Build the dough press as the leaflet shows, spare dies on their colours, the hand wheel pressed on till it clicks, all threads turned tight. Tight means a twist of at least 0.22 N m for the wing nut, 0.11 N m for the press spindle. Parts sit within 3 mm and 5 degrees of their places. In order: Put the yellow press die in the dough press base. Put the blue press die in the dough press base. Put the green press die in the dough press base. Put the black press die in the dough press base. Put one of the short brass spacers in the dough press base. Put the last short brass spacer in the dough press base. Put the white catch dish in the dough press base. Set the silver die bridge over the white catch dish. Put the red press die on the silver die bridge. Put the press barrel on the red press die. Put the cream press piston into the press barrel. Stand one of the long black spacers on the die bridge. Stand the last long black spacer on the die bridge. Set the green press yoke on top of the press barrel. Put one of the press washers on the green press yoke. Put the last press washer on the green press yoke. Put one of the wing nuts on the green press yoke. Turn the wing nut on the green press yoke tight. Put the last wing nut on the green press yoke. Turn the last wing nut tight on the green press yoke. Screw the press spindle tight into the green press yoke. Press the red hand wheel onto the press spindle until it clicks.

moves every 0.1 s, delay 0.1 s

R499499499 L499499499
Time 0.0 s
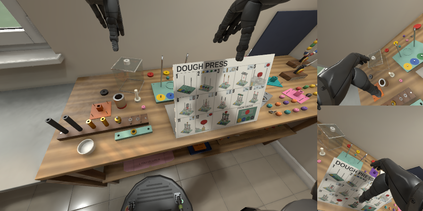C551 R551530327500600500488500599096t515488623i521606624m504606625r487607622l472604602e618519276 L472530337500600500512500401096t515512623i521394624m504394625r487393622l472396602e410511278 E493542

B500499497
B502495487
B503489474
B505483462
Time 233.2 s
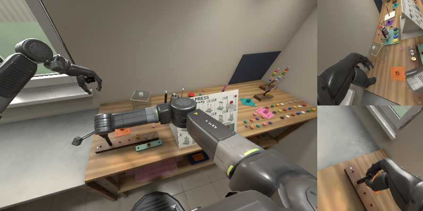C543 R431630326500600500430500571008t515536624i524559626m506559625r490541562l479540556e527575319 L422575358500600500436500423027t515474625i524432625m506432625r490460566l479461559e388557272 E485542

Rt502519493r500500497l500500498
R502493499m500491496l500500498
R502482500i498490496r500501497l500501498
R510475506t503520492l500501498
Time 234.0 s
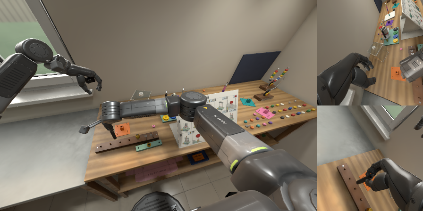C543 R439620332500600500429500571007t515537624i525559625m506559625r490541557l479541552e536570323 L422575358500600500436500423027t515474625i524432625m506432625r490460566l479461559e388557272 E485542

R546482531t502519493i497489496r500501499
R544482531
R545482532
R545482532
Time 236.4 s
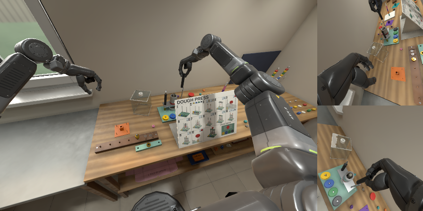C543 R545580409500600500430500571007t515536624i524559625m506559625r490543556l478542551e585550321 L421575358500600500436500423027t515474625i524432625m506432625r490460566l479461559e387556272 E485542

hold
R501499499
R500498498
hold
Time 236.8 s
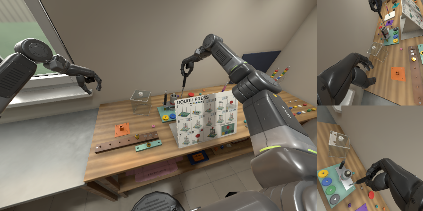C543 R547580411500600500430500571007t515536624i524559625m506559625r490543556l478542551e583550322 L422575358500600500436500423027t515474625i524432625m506432625r490460566l479461559e387556271 E485542

hold
R499499498502500501500
R499500497503500502500
R500501497
R500502497e503498499
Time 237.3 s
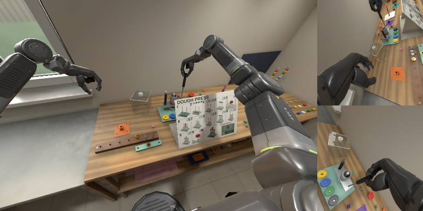C543 R547581411499600503430497571007t515536624i524559625m506559625r490543556l478542551e585551321 L421575358500600500436500423027t515474625i524432625m506432625r490460566l479461559e387556271 E485542

R500502498t501518493i498488496e501497499
R500503498e500502500
R500504498e499503501
R500505499e498503501
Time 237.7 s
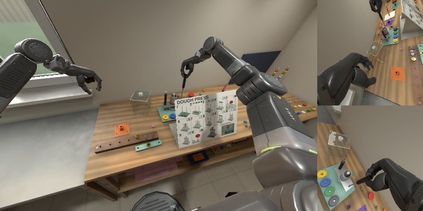C543 R547582411498600503430497571007t514536624i524559625m506559625r490543556l478542551e586551321 L421575358500600500436500423027t515474625i524432625m506432625r490460566l479461559e387556272 E485542

R500503499
R500505498
R499503498
R499503498
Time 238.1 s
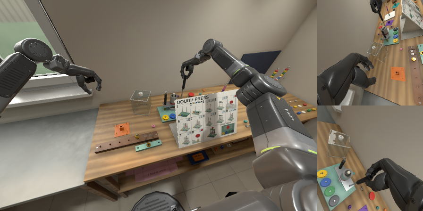C543 R547585411499600503430497571007t514536624i524558625m506559625r490543556l478542551e587552321 L422575358500600500436500423027t515474625i524432625m506432625r490460566l479461559e387556272 E485542

R499504498
R500504499
R500504499
R500503498
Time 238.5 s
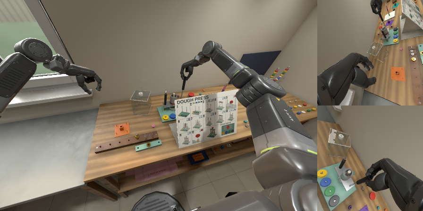C543 R547587411499600503430497571007t514536624i524558625m506559625r490543556l478542551e587553321 L421575358500600500436500423027t515474625i524432625m506432625r490460566l479461559e387556272 E485542

R499502498
Rt503519493
hold
hold
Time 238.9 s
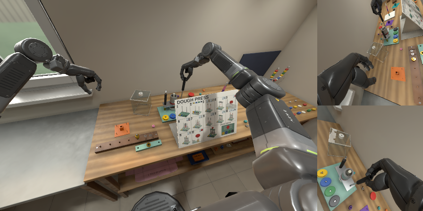C543 R547588411499600503430497571007t514536624i524558625m506559625r490543556l478542551e587554321 L421575358500600500436500423027t515474625i524432625m506432625r490460566l479461559e387556272 E485542

hold
R500498498
R500498498t503519493i497488495
R499498497
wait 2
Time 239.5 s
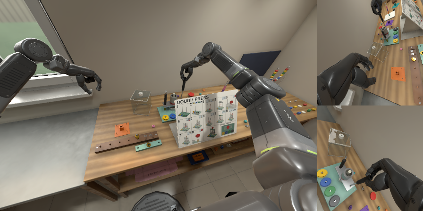C543 R547588410498600503430497571007t514536624i524558625m506558625r490543556l478542551e587554320 L422575358500600500436500423027t515474625i524432625m506432625r490460566l479461559e387556272 E485542

hold
R500509498
R500519498
R500528499
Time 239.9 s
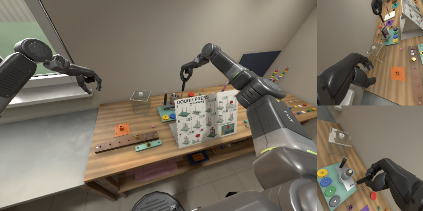C543 R547590410499600503430497571007t514536624i524558625m506558625r490543556l478542551e588555320 L421575358500600500436500423027t515474625i524432625m506432625r490460566l479461559e387556272 E485542

R500531499
R500534499
R500533498
R500532498
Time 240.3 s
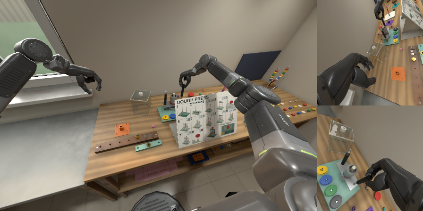C543 R547603410499600503430497571007t514536624i524558625m506558625r490543556l478542551e588561320 L421575358500600500436500423027t515474625i524432625m506432625r490460566l479461559e387556272 E485542

R500530498
R500523498
R499514498
R499506498t504519493
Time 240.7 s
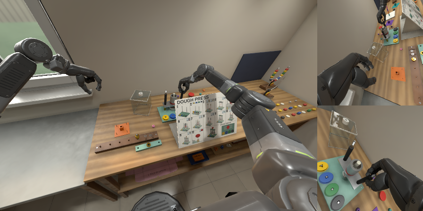C543 R547615410498600503430497571007t514536624i524558625m506559625r490543556l478542551e588567319 L422575358500600500436500423027t515474625i524432625m506432625r490460566l479461559e387556271 E485542

hold
hold
Rt503514495i498491496m500493497
R500500499t501505499i499497499m500498499
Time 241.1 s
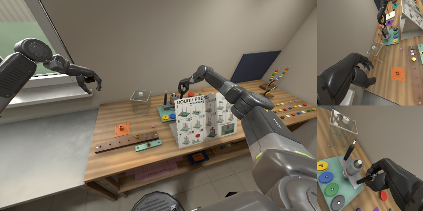C543 R547616410498600503430497571007t515536624i524558625m506559625r490543556l478542551e588568319 L422575358500600500436500423027t515474625i524432625m506432625r490460566l479461559e387556272 E485542

Rt500499500i500501500m500501500
Rt500499500i500501500
Rt500498500i500502500m500502500
Rt500498500i500502500m500502500
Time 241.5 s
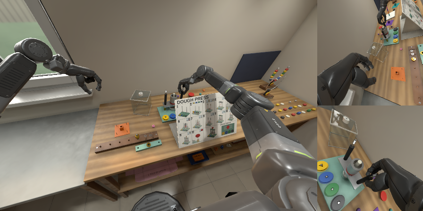C543 R547616411499600503430497571011t515534625i524560625m506560625r490543556l478542551e588568319 L421575358500600500436500423027t515474625i524432625m506432625r490460566l479461559e387556272 E485542

Rt500494500i500505500m500506500r500499501l500499501
R500496498t500489500i500511500m500511500r500499504l500498504
R500487498t500487500i500513500m500513500l500499503e501491501
R500475498r500499507l501499505
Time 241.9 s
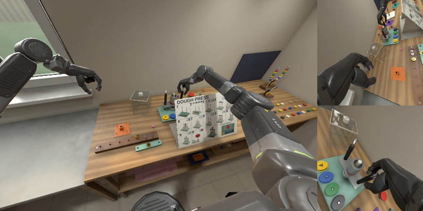C543 R547616410499600503430497571028t515526625i524569625m506569625r490541559l478540554e588568319 L422575358500600500436500423027t515474625i524432625m506432625r490460566l479461559e387556272 E485542

R499460499r500499505l501499504
R498450497m501501500r500499505l501499504
R495444492500501500500r500500502
R491445485501502500500
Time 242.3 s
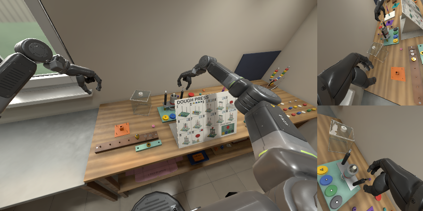C543 R547600410498600503430497571042t514519625i524576625m506575625r490540565l479539559e589561319 L421575358500600500436500423027t515474625i524432625m506432625r490460566l479461559e387556271 E485542

R483453475501504500500i499500500
R477462465501506501500e521484490
R471476457501507501500
R469487453501507501500
